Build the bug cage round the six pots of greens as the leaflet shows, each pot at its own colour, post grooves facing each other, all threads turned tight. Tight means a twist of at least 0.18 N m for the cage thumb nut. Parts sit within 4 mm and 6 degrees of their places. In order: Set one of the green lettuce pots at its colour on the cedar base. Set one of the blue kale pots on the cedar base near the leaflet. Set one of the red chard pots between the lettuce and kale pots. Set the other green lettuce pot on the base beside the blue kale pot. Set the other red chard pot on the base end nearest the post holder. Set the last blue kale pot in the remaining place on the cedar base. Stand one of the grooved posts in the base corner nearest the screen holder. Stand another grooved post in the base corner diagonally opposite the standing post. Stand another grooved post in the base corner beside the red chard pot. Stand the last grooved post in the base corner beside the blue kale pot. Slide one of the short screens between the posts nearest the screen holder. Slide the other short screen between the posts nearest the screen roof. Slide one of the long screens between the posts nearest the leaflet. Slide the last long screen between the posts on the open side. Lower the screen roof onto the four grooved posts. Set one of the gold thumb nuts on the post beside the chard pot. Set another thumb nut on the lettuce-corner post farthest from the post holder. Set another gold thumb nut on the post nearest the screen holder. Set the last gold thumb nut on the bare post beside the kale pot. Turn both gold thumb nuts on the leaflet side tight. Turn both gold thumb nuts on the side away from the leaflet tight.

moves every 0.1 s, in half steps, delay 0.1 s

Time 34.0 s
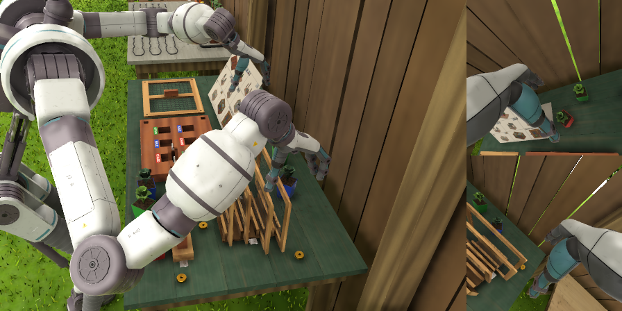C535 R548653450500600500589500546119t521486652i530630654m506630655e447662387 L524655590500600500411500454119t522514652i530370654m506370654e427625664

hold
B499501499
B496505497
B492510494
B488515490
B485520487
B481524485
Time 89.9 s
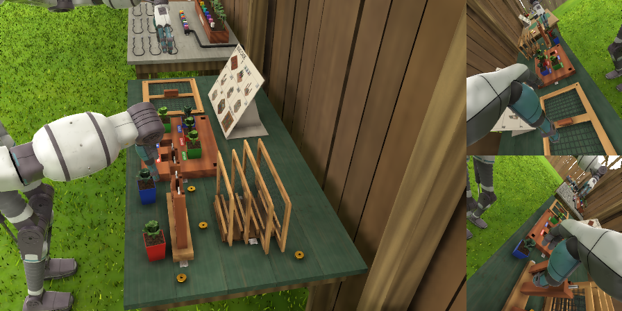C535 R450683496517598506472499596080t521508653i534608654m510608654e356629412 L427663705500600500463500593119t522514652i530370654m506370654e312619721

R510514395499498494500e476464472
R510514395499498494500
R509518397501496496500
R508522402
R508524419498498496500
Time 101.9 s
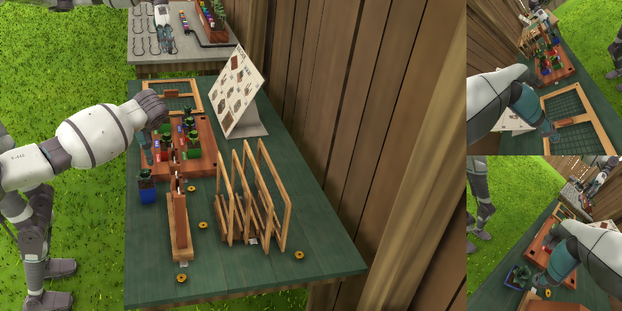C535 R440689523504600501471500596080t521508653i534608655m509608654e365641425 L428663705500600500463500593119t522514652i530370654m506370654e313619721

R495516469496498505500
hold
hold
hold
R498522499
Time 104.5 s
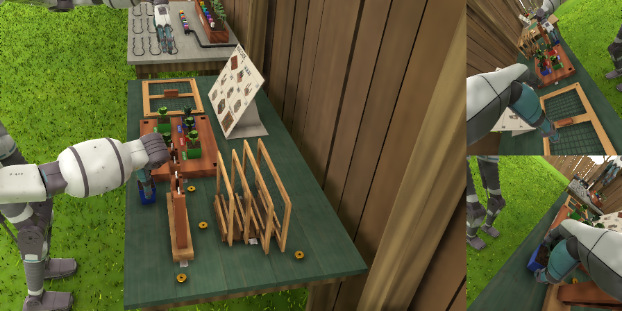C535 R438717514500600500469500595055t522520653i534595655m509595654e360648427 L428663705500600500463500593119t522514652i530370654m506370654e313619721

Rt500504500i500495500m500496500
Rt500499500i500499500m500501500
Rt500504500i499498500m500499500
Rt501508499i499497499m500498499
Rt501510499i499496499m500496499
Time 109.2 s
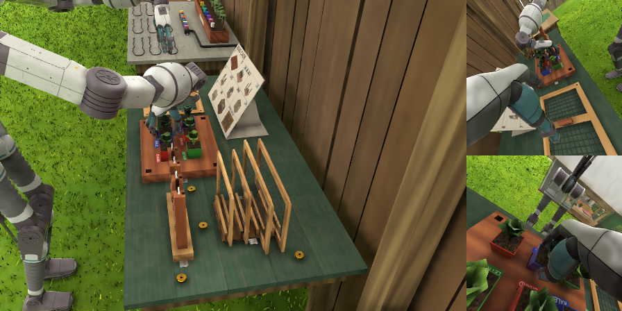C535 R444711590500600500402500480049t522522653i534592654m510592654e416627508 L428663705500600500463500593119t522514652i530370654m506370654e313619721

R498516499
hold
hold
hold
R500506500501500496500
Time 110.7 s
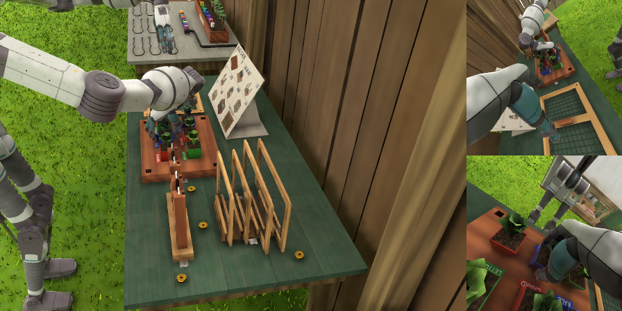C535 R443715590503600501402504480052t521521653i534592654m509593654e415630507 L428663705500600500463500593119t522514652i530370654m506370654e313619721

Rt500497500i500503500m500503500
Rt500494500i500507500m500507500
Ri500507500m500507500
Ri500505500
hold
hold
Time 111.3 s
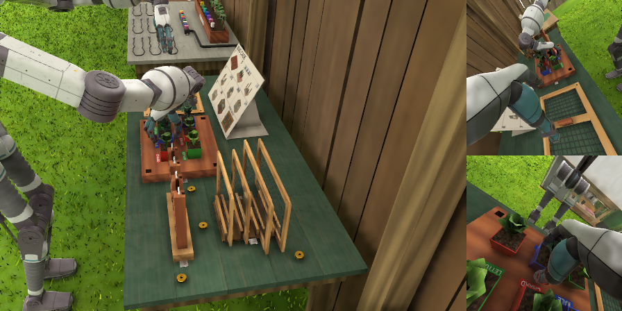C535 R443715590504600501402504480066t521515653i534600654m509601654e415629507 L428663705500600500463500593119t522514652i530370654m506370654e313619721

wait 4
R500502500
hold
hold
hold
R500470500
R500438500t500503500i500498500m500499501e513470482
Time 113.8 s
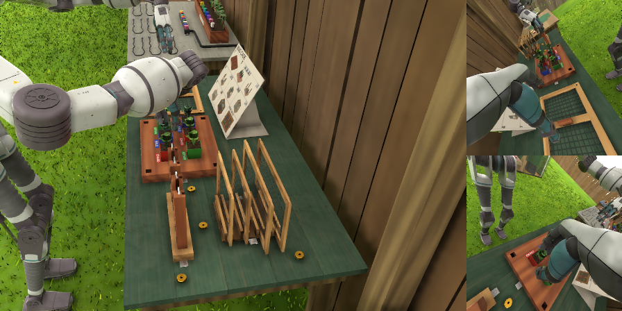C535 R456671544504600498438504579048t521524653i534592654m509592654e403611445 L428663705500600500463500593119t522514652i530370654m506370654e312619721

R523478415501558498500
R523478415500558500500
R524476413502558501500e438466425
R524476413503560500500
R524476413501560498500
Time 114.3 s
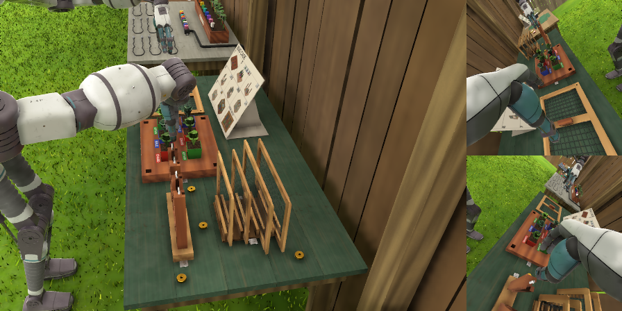C535 R463665520502600497490503599048t521524653i534592654m509593654e387604423 L427663705500600500463500593119t522514652i530370654m506370654e312619721

R524474413501558498500
R524476413503558500500
R523480415502558501500
R525480415500558500500
R525484415501558498500
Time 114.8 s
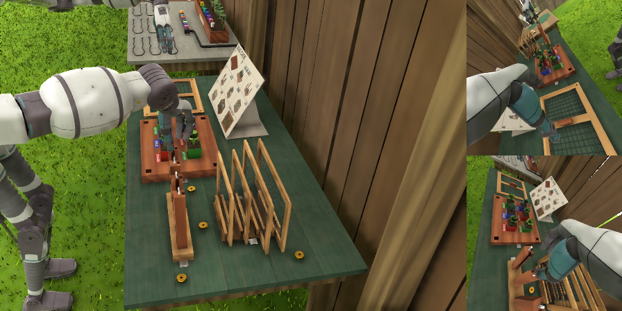C535 R469659497501600498544502590048t521524653i534592654m509593654e370596408 L427663705500600500463500593119t522514652i530370654m506370654e313619721

R523490415501558498500
R521500414502560501500
R524508413502560501500
R524516413500558500500
R524520416500558500500
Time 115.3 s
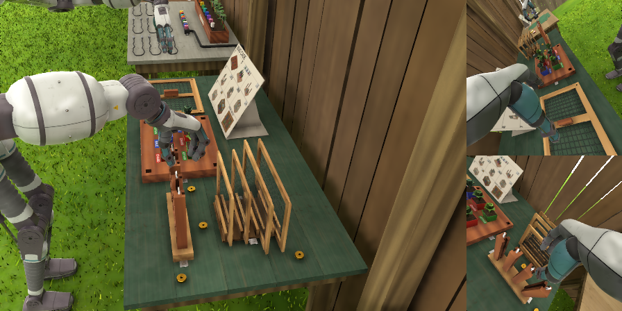C535 R476658473499600500585501552048t521524653i534592654m509593654e358589401 L427663705500600500463500593119t522514652i530370654m506370654e313619721

R521522424500552500500
R517522440500542500500e491490496
R510514465498524499500
hold
hold
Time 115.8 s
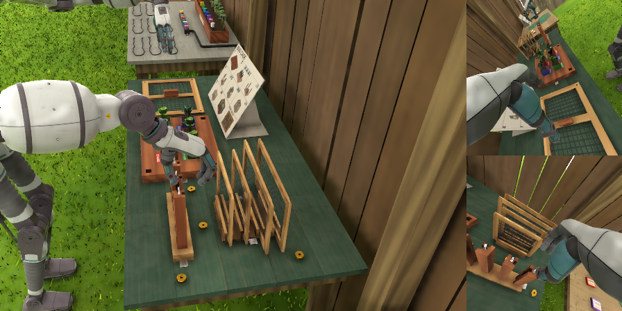C535 R480661458500600501598500518048t521524653i534592654m509593654e354587399 L428662705500600500463500593119t522514652i530370654m506370654e313619721

hold
hold
hold
hold
hold
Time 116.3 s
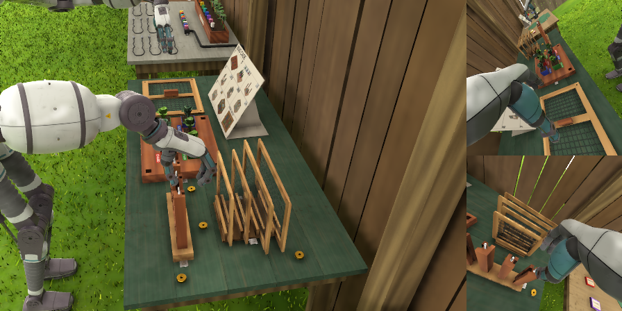C535 R480662458500600500598500519048t521524653i534592654m509593654e354587399 L427663705500600500463500593119t522514652i530370654m506370654e313619721

hold
hold
hold
hold
hold
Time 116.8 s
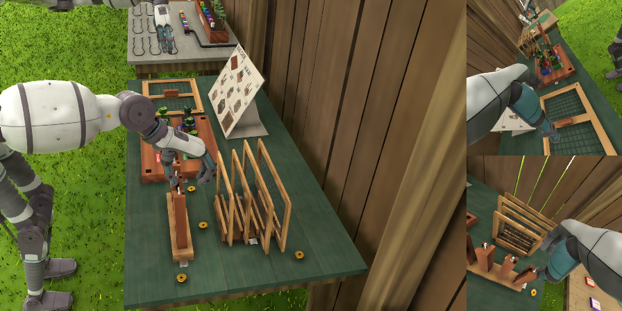C535 R480662458500600500598500519048t521524653i534592654m509593654e354587399 L428663705500600500463500593119t522514652i530370654m506370654e313619721

hold
hold
hold
hold
hold
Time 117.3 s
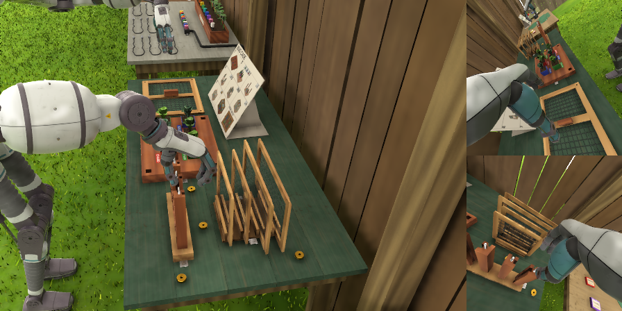C535 R480662458500600500598500519048t521524653i534592654m509593654e354587399 L428663705500600500463500593119t522514652i530370654m506370654e313619721

hold
hold
hold
hold
R488500496
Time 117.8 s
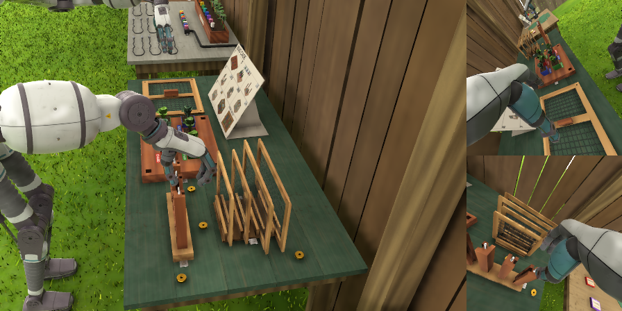C535 R480662458500600500598500519048t521524653i534592654m509593654e354587399 L428663705500600500463500593119t522514652i530370654m506370654e313619721

R478500493500498500500
R473500493
R476500495500498500500
R487498498
hold
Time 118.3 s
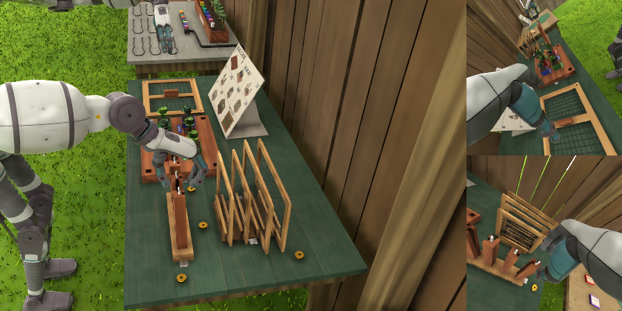C535 R475662457500600500598500520048t521524653i534592654m509593654e350585397 L427663705500600500463500593119t522514652i530370654m506370654e313619721

hold
hold
R501500498
hold
hold
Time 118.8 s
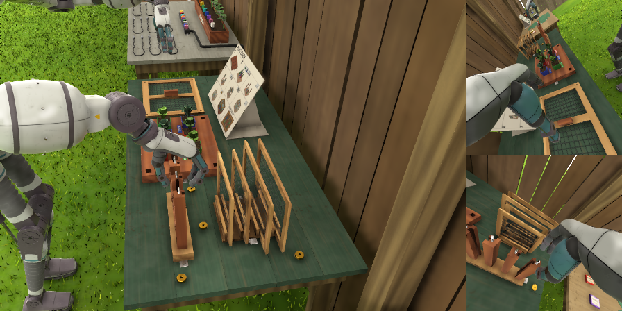C535 R475662457500600500598500520048t521524653i534592654m509593654e350585397 L428663705500600500463500593119t522514652i530370654m506370654e313619721

R499524502
R499550502
R499560502
R500552500
R500544500
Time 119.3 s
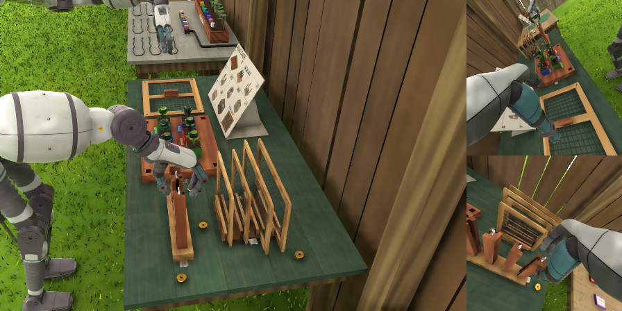C535 R475671457500600500598500520048t521524653i534592654m509593654e351587398 L428663705500600500463500593119t522514652i530370654m506370654e313619721

R500536500
R500520500
hold
hold
Rt500501500i500499500m500499500
Rt500504500i500495500m500495500
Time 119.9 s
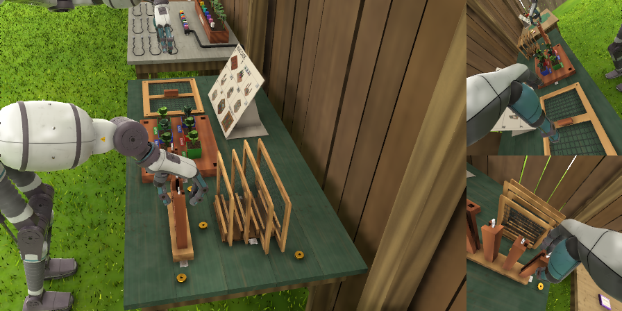C535 R475678457500600500598500520048t521524653i534592654m509593654e352589398 L428663705500600500463500593119t522514652i530370654m506370654e313619721

hold
Rt500504500i500495500m500496500
Rt500503500i500495500m500496500
Rt500503500i500495500m500496500
Rt500503500i500495500m500496500
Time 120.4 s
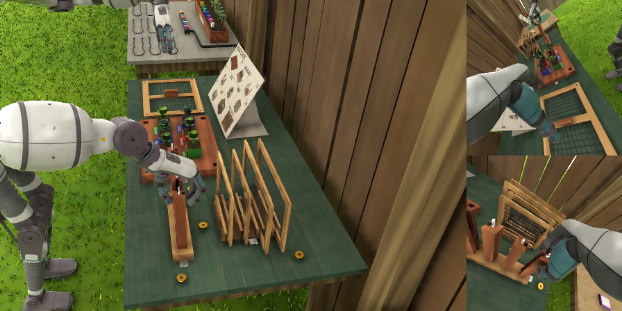C535 R475678457500600500598500520036t522529653i534584655m509586654e352589398 L428663705500600500463500593119t522514652i530370654m506370654e313619721

Rt500503500i500495500m500496500
Rt500503500i500495500m500496500
Rt500503500i500495500m500496500
Rt500499500i500501500m500496500
Rm500495500
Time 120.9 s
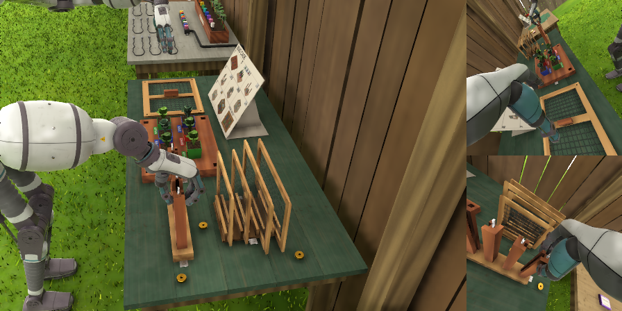C535 R475678457500600500598500520028t522531653i534578655m509580654e352589398 L428663705500600500463500593119t522514652i530370654m506370654e313619721

Rt500505499i499497499m500499499
Rt501513498i499492499m499498499
Rt501519496i499490498m499495498
Rt501518496i499490497m499493497
Rt501518496i498489497m500491497
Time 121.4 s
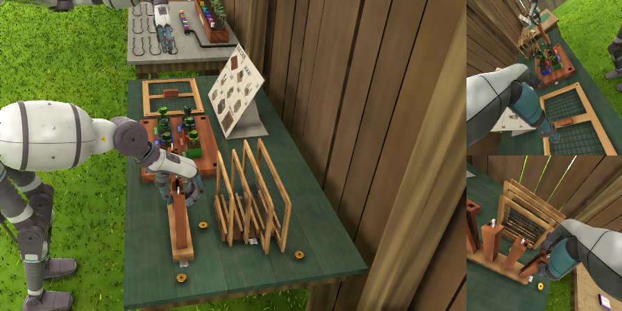C535 R475678457500600500598500520025t521533653i534578655m509579654e352589398 L428663705500600500463500593119t522514652i530370654m506370654e313619721

Rt502518496
hold
hold
R500480500
R500458500500498500500
R499436502
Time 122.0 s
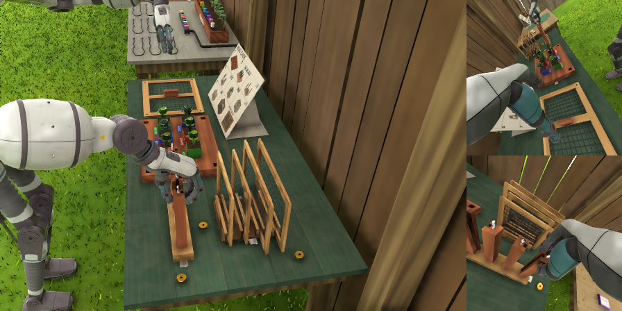C535 R475675457500600500598500520025t521533653i533577655m509579654e352589398 L428663705500600500463500593119t522514652i530370654m506370654e313619721

R496428505500498500500
R497410510500496500500
R497398515500494500500
R497390518500492500500
R496392519500492500500
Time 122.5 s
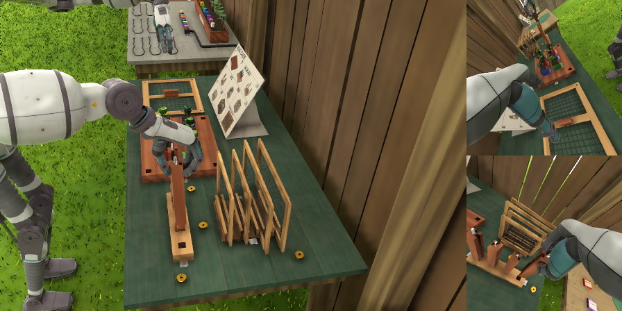C535 R474652459501600500597499524025t521533653i533577655m509579654e349584396 L428663705500600500463500593119t522514652i530370654m506370654e313619721

R497392518500492500500
R496392519500492503500
R493392522500490503500
R494396528500488500500
R492410548500480500500e527492510
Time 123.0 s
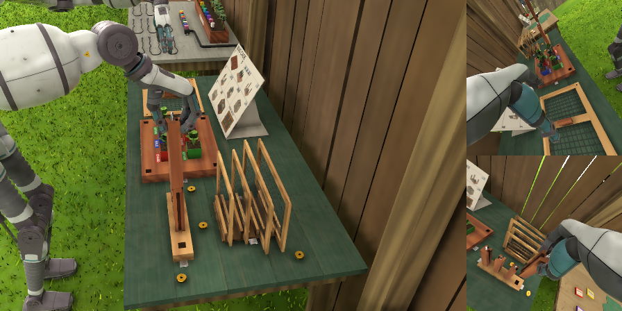C535 R473622465500600500595500532025t521533653i533577655m509579654e350581397 L428663705500600500463500593119t522514652i530370654m506370654e313619721

R488430568502472501500
R487458582500466500500
R488482588500464500500
R492498588502462501500
R496504586502462501500
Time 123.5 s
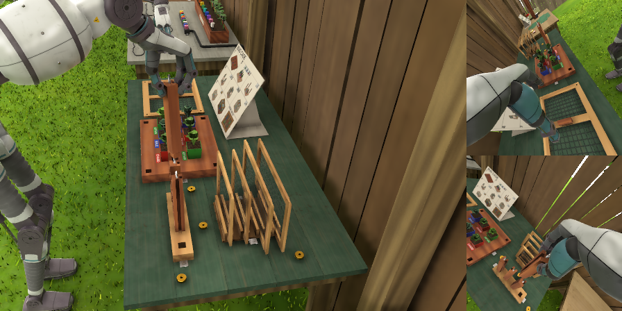C535 R469609485501600500582500558025t521533653i533577655m509579654e359581401 L427663705500600500463500593119t522514652i530370654m506370654e313619721

R502520586500462500500
R505536585500462500500
R510554584502464501500e554524537
R514566582502464501500
R519572579500464500500
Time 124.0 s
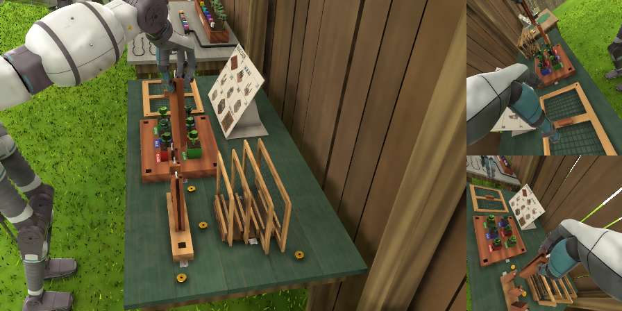C535 R471618508500600500556500583025t521533653i533577655m509579654e374587410 L428663705500600500463500593119t522514652i530370654m506370654e313619721

R523576577500464500500
R529574576501464498500
R534572575503466500500
R537572574500466500500e562538571
R541570572501466498500e562534578
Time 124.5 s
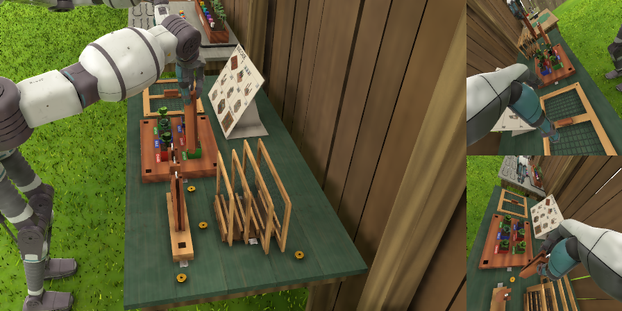C535 R478639529499600500526500597025t521533653i533577655m509579654e391598425 L428663705500600501463499593119t522514652i530370654m506370654e313619721

R544570572501466498500
R545568570501466498500
R546572569498466499500
R548570567498468499500
R542558558500472497500
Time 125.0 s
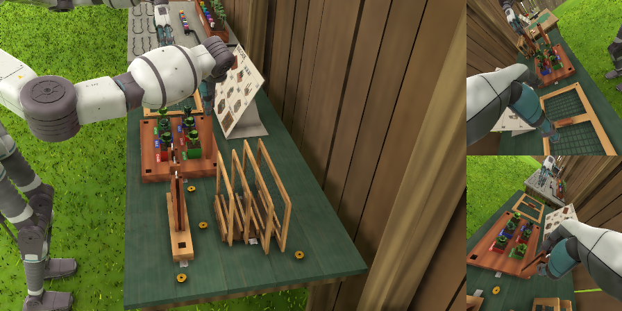C535 R490658548499600500493500600025t521533653i533577655m509579654e407608450 L427663705500600501463499593119t522514652i530370654m506370654e313619721

R532544544500478497500
R516524522
hold
R498498496500500500500
Rt503518495m499492497
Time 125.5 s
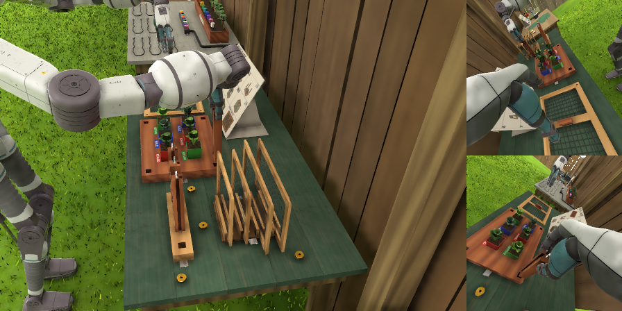C535 R496666556500600500480500598025t521533653i533577655m509579654e414612467 L428663705500600500463500593119t522514652i530370654m506370654e313619721

hold
hold
hold
R500498500
R500498500
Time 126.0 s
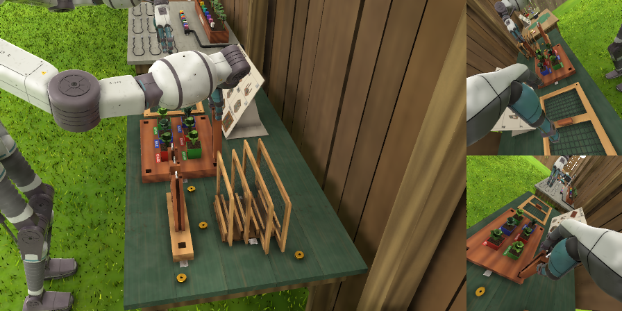C535 R496666556499600500480500598025t522533653i533577655m509578654e414612467 L428663705500600500463500593119t522514652i530370654m506370654e313619721

hold
hold
R502512504497502500500e503496502
R502524507496504502500e504500508
R501524506e503506510
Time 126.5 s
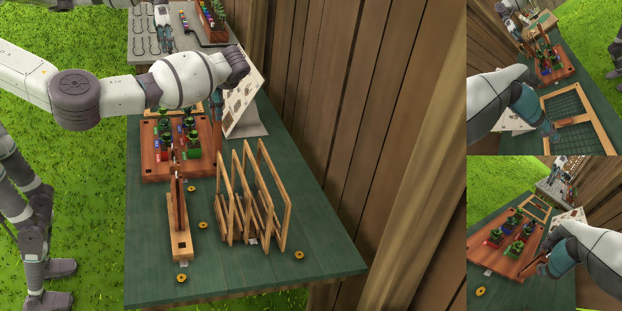C535 R496668556499600499481501598025t522533653i533577655m509578654e414612467 L427663705500600500463500593119t522514652i530370654m506370654e313619721

R502518501
R501518498
R498524499
R498532499
R500540500
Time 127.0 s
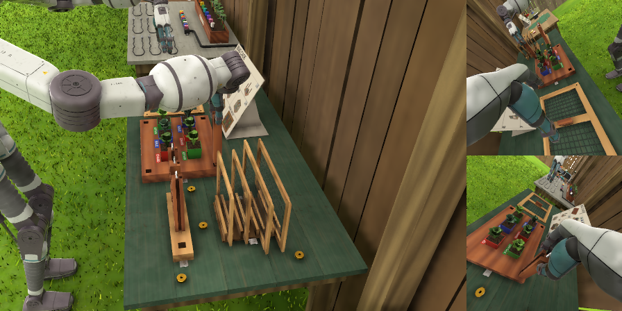C535 R496672557499600499481501598025t522533653i533577655m509578654e414613469 L427663705500600500463500593119t522514652i530370654m506370654e313619721

R503526500
R503512500
hold
hold
R500490500
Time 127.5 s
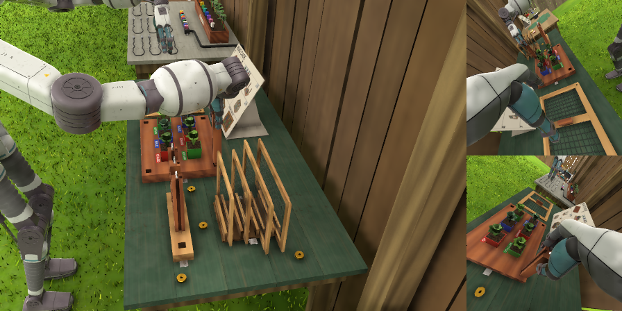C535 R496675557499600499481501598025t522533653i533577655m509578654e414615470 L427663705500600500463500593119t522514652i530370654m506370654e313619721

R503474500
R504460501
R502460501
R499476502t501518495i499489496m500493497
hold
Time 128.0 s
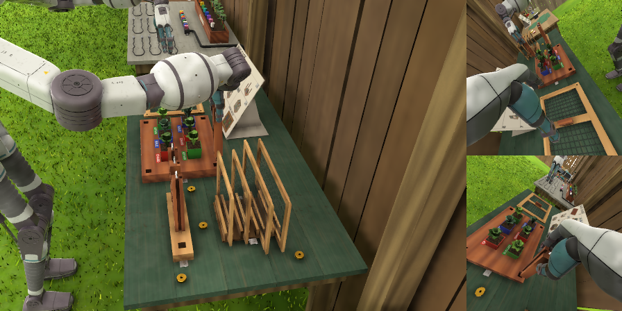C535 R496668557499600499481501598025t522533653i533577655m509578654e415613469 L428663705500600500463500593119t522514652i530370654m506370654e313619721

hold
hold
hold
hold
R498500499
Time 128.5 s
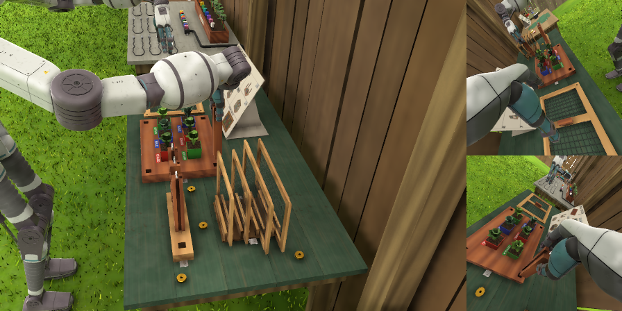C535 R496668557499600499481501598025t522533653i534577655m509578654e415612469 L428663705500600500463500593119t522514652i530370654m506370654e313619721

hold
R498500499
hold
hold
R500512503498502503500e504496508
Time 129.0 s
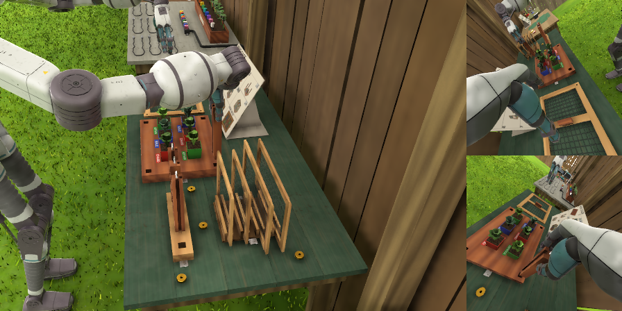C535 R496668557499600499481501598025t522533653i534577655m509578654e415612469 L428663705500600500463500593119t522514652i530370654m506370654e313619721

R502522507495504504500e505498514
R502524507495504504500e505502514
R502520504
R502516501
R500514500
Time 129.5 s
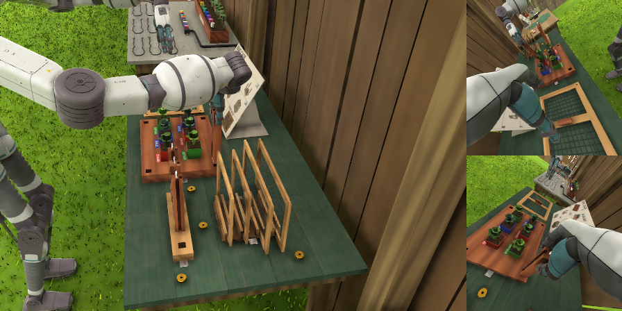C535 R497673558496600496484504599025t522533653i534577655m509578654e416613471 L428663705500600500463500593119t522514652i530370654m506370654e313619721

R500516500
R500520500
R500522500
R500522500
R500512500
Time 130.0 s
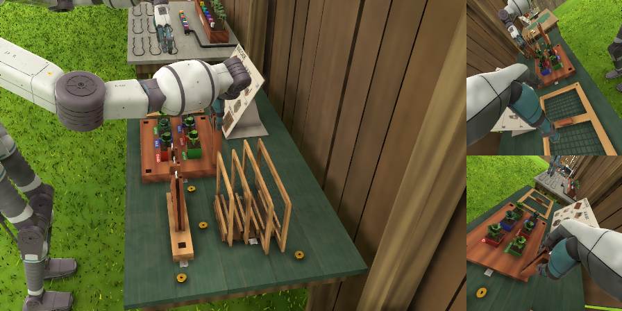C535 R497678558496600496484503599025t522532653i534577655m509578654e415615472 L428663705500600500463500593119t522514652i530370654m506370654e313619721

hold
hold
hold
R500502500t500514497i499492497m500495498
Rt500505499i499497499m500498499
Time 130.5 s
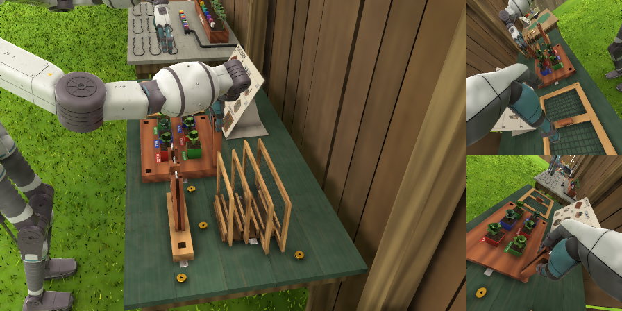C535 R496679558496600496484503599025t522532653i534577655m509578654e415616473 L427663705500600500463500593119t522514652i530370654m506370654e313619721

R500500500t500499500i500501500m499500500
Rm500501500
Ri500501500
Rt501500500i500501500m500501500
Rt500497500i500503500m500503500
